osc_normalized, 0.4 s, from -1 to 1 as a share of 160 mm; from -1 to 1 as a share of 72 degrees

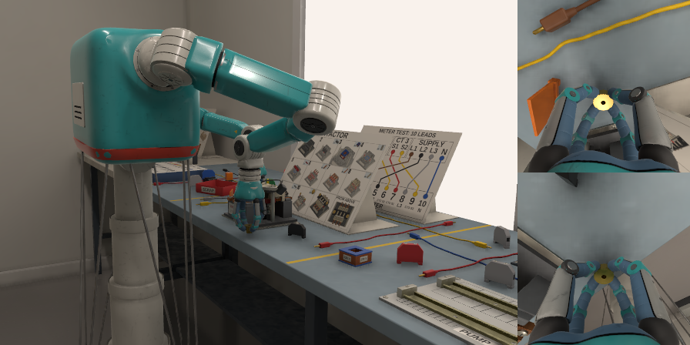R 282 -117 27, 0 0 -100, -100 -6 0, 20, tips 0 -17 122, 17 0 123, 0 17 123, -17 0 123. L 457 211 28, 1 0 -100, 90 44 0, 20, tips 0 17 122, 18 0 123, 0 -16 122, -15 0 122. Base. Camera -297 -1329 381, 44 88 -15, 89 -45 0

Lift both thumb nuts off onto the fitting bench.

[-0.002, 0.004, -0.031, 0.000, 0.000, 0.000, 0.91, 0.000, 0.000, 0.000, 0.000, 0.000, 0.000, 0.000, 0.000, 0.000, 0.000, 0.000, 0.000, 0.004, -0.003, -0.042, 0.000, 0.000, 0.000, 0.91, 0.000, 0.000, 0.000, 0.000, 0.000, 0.000, 0.000, 0.000, 0.000, 0.000, 0.000, 0.000, 0.000, 0.000, 0.000]
